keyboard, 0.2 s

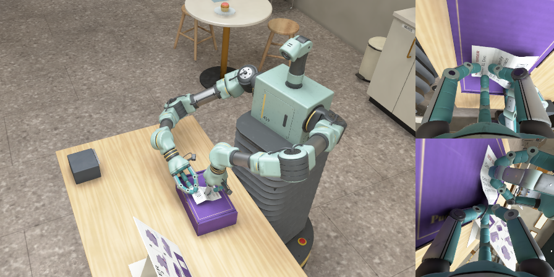R -8 1227 1060, 56 52 -65, 5 -80 -60, 0, tips 0 -7 147, 5 5 146, -8 5 145. L 65 1232 1073, -11 98 18, -48 11 -87, 17, tips 0 16 146, 15 -8 146, -14 -8 147. Base. Camera 2127, 3 67 74, 100 -4 0

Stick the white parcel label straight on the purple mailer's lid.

-
